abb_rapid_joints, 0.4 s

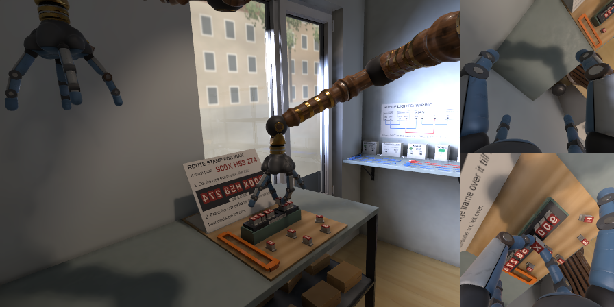R joints 52 89 -115 104 82 -66 -120, 643 -283 127, 0 1 -100, -100 10 1, 23, tips 0 -22 179, 139 0 162, 0 21 179, -139 0 163. L joints -31 107 84 80 -106 -98 40, 763 340 534, 0 0 -100, 0 -100 0, 195, tips 0 110 179, 110 0 179, 0 -110 179, -110 0 179. Torso joints 453. Base. Camera 43 412 483, 78 -60 -18, -62 -78 -8
T_ROB_R: MoveAbsJ [51.5,88.8,-114.8,104.4,82.3,-66.0,-119.6], vmax, fine, tool0;
T_ROB_R: g_MoveTo 23.3;
T_ROB_R: Set_thumb [0.0,-21.8,178.8];
T_ROB_R: Set_index [139.5,-0.1,162.4];
T_ROB_R: Set_middle [0.1,21.1,179.0];
T_ROB_R: Set_ring [-139.1,-0.1,163.0];
T_ROB_L: MoveAbsJ [-31.4,107.5,84.4,79.6,-106.2,-98.2,39.8], vmax, fine, tool0;
T_ROB_L: g_MoveTo 195.4;
T_ROB_L: Set_thumb [0.0,109.7,178.9];
T_ROB_L: Set_index [109.8,0.0,178.8];
T_ROB_L: Set_middle [0.0,-109.8,178.8];
T_ROB_L: Set_ring [-109.8,0.0,178.8];
Set_torso [453.0];
Set_base [0.0,0.0,0.0];

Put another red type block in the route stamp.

T_ROB_R: MoveAbsJ [50.1,87.4,-116.8,102.1,81.3,-64.3,-124.6], vmax, fine, tool0;
T_ROB_R: g_MoveTo 8.4;
T_ROB_R: Set_thumb [0.0,-20.9,178.1];
T_ROB_R: Set_index [139.7,-0.1,162.2];
T_ROB_R: Set_middle [0.1,18.5,177.5];
T_ROB_R: Set_ring [-139.0,-0.1,163.1];
T_ROB_L: MoveAbsJ [-31.4,107.6,84.4,79.6,-106.3,-98.3,39.8], vmax, fine, tool0;
